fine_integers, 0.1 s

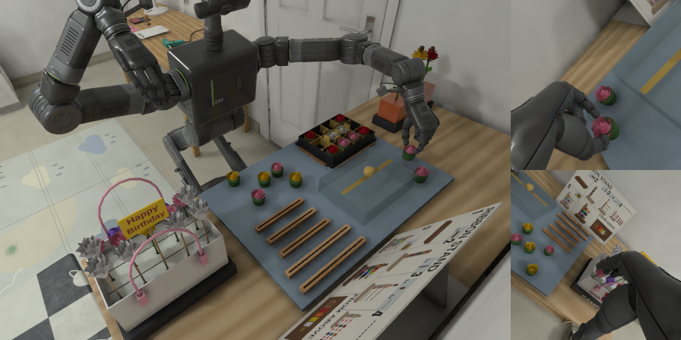R 296 -324 354, 0 0 -100, 99 11 0, 96, tips 15 -12 123, 21 106 124, 4 106 125, -13 107 122, -28 104 102. L 687 282 88, 0 0 -100, -96 27 0, 16, tips 15 -25 124, 15 -69 125, 6 -44 70, -9 -41 62, -21 -40 56. Base. Camera 1020 -546 723, -60 42 -67, 62 78 -6
29628,-32397,35430,20991,23338,-14,9600,1497,-1208,12305,2110,10569,12422,396,10635,12531,-1253,10672,12161,-2813,10438,10222,68707,28158,8804,19040,-24988,-11,1629,1472,-2506,12430,1498,-6908,12516,609,-4362,7003,-946,-4065,6235,-2127,-4022,5584,0,0,0

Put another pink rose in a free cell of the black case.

29614,-32404,35430,20993,23341,3,9600,1492,-1200,12307,2112,10562,12425,393,10631,12533,-1256,10666,12164,-2815,10434,10224,66501,28053,12537,18390,-25470,-9,137,1501,-2947,12351,1529,-6488,12436,599,-4301,7067,-954,-4066,6264,-2105,-4026,5570,4,-22,2
